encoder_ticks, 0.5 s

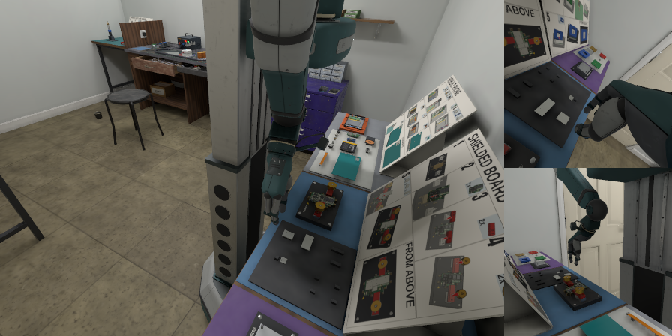R joints 79 84 141 -83 13, 127 -231 67, 14 -1 -99, 1 -100 1, 15, tips 15 26 124, 15 68 126, 6 43 75. Torso joints 908. Base. Camera 239 -622 483, -35 73 -58, 89 46 4
2948,3007,3650,1098,2198,15,15,26,124,15,68,126,6,43,75,908,0,0,2048

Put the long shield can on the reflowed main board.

2958,3008,3650,1096,2192,15,15,26,124,15,68,126,6,43,75,908,80,0,2041
